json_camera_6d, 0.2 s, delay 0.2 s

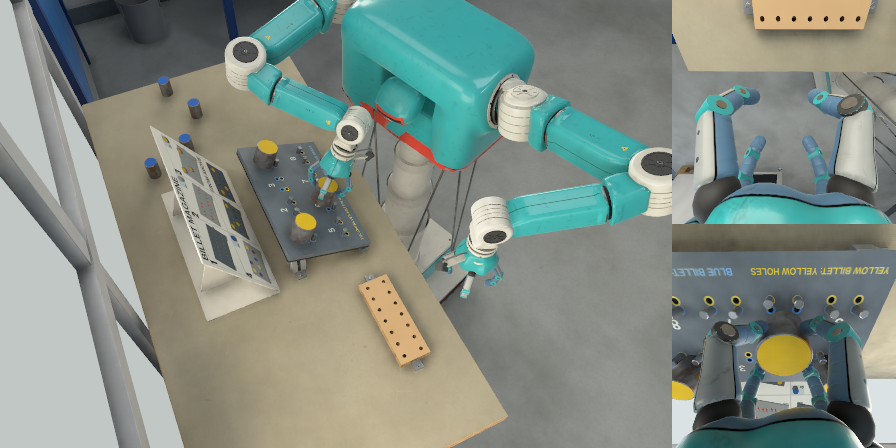R -24 -91 1452, -31 63 72, -31 64 -70, 49, tips 0 -31 123, 31 0 122, 0 31 122, -31 0 123. L 285 111 1222, 0 55 84, -94 -29 19, 70, tips 0 42 123, 42 0 123, 0 -42 123, -42 0 123. Base. Camera 1303, 0 -54 -84
{"right": {"position": [-0.024, -0.091, 1.452], "rotation": [0.898, 0.441, 0.000, -0.315, 0.642, -0.699], "gripper": 0.049, "thumb": [0.000, -0.031, 0.123], "index": [0.031, 0.000, 0.122], "middle": [0.000, 0.031, 0.122], "ring": [-0.031, 0.000, 0.123]}, "left": {"position": [0.285, 0.111, 1.222], "rotation": [-0.345, 0.785, -0.514, -0.939, -0.289, 0.189], "gripper": 0.070, "thumb": [0.000, 0.042, 0.123], "index": [0.042, 0.000, 0.123], "middle": [0.000, -0.042, 0.123], "ring": [-0.042, 0.000, 0.123]}, "base": [0.000, 0.000, 0.000]}

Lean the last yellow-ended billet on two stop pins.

{"right": {"position": [-0.028, -0.080, 1.468], "rotation": [0.896, 0.444, 0.003, -0.313, 0.636, -0.705], "gripper": 0.035, "thumb": [0.000, -0.005, 0.111], "index": [-0.004, 0.000, 0.104], "middle": [0.000, -0.004, 0.104], "ring": [0.004, 0.000, 0.105]}, "left": {"position": [0.285, 0.111, 1.222], "rotation": [-0.345, 0.785, -0.515, -0.939, -0.289, 0.189], "gripper": 0.070, "thumb": [0.000, 0.042, 0.123], "index": [0.042, 0.000, 0.123], "middle": [0.000, -0.042, 0.123], "ring": [-0.042, 0.000, 0.123]}, "base": [0.000, 0.000, 0.000]}
